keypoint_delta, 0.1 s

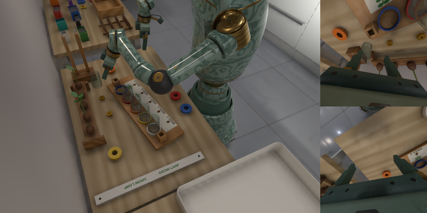R -102 681 1057, -13 99 -3, 20 -1 -98, 110. L -269 696 821, -42 91 4, -10 0 -100, 62. Base. Camera 821, -1 76 65, 100 1 0

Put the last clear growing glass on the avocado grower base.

R500500500 L482515524471483506473483505
